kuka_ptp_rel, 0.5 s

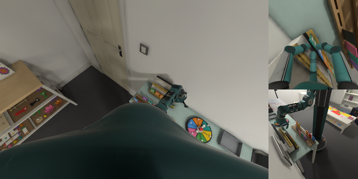R joints 39 26 62 -35 -67 -117, 420 -345 911, 0 0 -100, 7 100 0, 21, tips 0 -19 153, 16 9 152, -16 9 152. Torso joints 842. Base. Camera 94 5 1717, 46 4 -89, 9 -100 0

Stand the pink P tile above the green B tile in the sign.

PTP_REL {A1 -8.96, A2 -14.45, A3 24.25, A4 -1.60, A5 -11.30, A6 3.04}
GRIP(22.8)
